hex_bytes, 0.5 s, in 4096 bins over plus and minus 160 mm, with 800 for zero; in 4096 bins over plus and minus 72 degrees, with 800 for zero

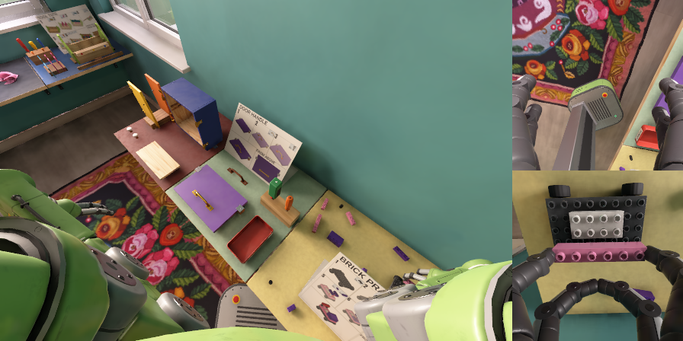R 620 869 72, 0 100 0, -72 -1 70, 88, tips 19 -50 146, 18 54 146, -18 4 139, -18 -5 139. L -531 627 207, 0 100 0, 51 0 86, 126, tips 18 74 147, 18 -74 147, -18 -74 147, -18 74 147. Base. Camera 955, 0 82 57, 100 0 0

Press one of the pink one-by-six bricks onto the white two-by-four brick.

8078048108008008006B3800800800800800800800800800800800800800800800800800800000800800800800800800800800800800800800800800800
